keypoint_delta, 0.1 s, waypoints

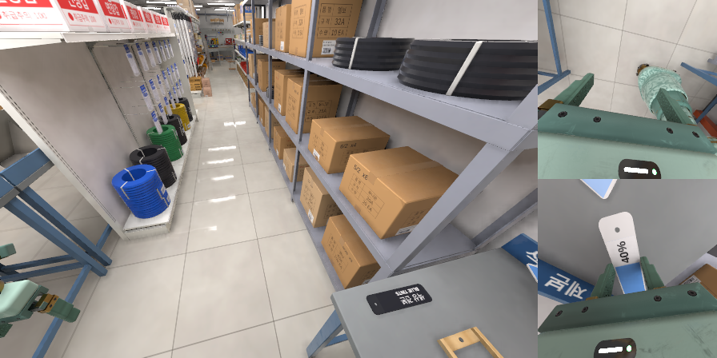R 690 485 139, 0 100 0, -89 0 46, 45. L -463 448 98, 0 100 0, 98 0 20, 110. Base. Head -11 39. Camera 575, 0 63 78, 100 0 0

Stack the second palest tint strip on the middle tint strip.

R503500495499501518503501480 L499501501 B500500501 E499503
